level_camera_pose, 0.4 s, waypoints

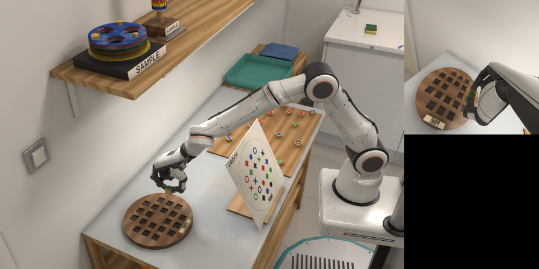R -141 1075 1085, 1 99 -10, -89 6 45, 10, tips 24 44 154, 25 86 156, 9 64 89, -15 61 79, -31 60 72. Base. Camera 1971, -1 60 80, 100 2 0
R465769521501599490411506545010t500500500i500500500m500500500r500500500l500500500 B500500500

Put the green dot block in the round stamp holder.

R452784492500599487411506546000t501508497i501491496l501500500
